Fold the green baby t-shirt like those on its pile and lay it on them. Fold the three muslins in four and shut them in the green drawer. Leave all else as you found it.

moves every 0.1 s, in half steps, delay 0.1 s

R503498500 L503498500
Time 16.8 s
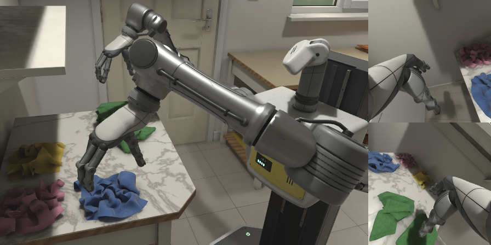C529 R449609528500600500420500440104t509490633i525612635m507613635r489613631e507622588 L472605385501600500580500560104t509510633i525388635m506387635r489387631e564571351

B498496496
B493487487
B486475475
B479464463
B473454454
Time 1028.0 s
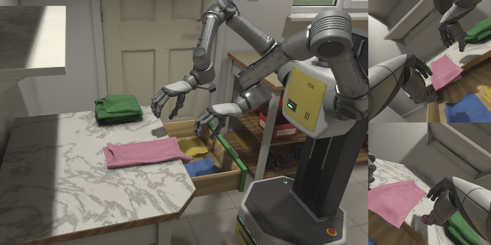C529 R494643520464590476424457451051t513517634i525584635m507585635r489585631e549559614 L530648496456589485583546530052t513483634i525415635m507415635r488415631e606549466

R559520495494500508500t500499500i500501500r500501500 L491516486498516509500
R563528487495500506500t500498500i500502500m500502500r500502500e489518471 L490520487500516507500t500502500i500498500m500498500r500498500
R558532484497500508500e489520461 L491520488500516507500
R550534480497500508500t500498500i500502500m500502500r500502500e486526456 L492518491500516507500t500502500i500498500m500498500r500498500
R539532482495500506500e485530461 L490520493498516506500r500499500e497538458
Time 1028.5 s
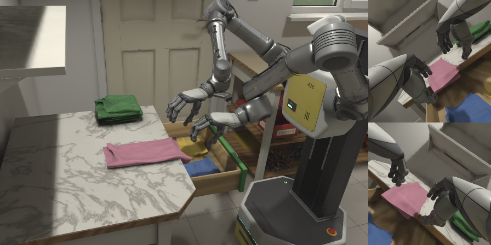C529 R510649517457586472428448453056t513515634i525587635m507587635r489588631e546564609 L526653493448585491584552515057t513486634i525413635m507412635r488412631e607557456

R527530485496500505500t500498500 L489518494499512504500r500499500e496540459
R515528487i500501500m500501500r500501500 L492518494500506503500t500501500i500499500m500499500r500499500e496538466
R510524487 L494516498500504503500t500501500e494534475
R509524489 L494516498e493534480
R506520492 L493514500e493530480
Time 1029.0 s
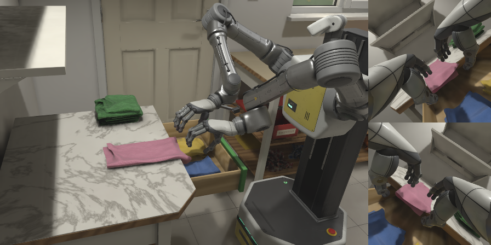C529 R515657513454584471429446455060t512513634i525589635m507589635r489589631e543569601 L524658491446584495583555508060t512487634i525411635m507411635r488410631e606565448

R505516494 L494510501e495528481
R504512498 L497508500e496526482
R503506500 L500504500500502500500e499520484
R503502500 Le500512490
hold
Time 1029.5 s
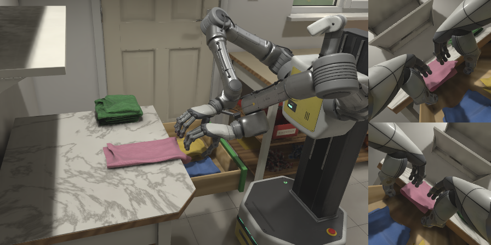C529 R516660512454584471429446455060t512513634i525589635m507589635r489589631e542571599 L522661491446584495583555507060t512487634i525411635m507411635r488410631e605570444

hold
R500498503
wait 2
R500498503 L500498503
L499498504
R500498503
hold
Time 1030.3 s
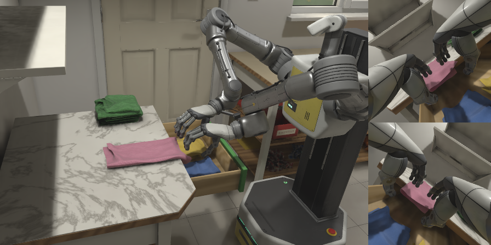C529 R515661512454584471429446454060t512513634i525589635m507589635r489589631e542572599 L522661491446584496584555507060t512487634i525411635m507411635r488410631e605570444

hold
L497502500t500502500i500498500m500499500r500499500
L490506500e492520494
L484508498t499505500i500495500m500495500r500495500e493526490
L482508497500498500500t500501500i500499500m500498500r500498500e493526490
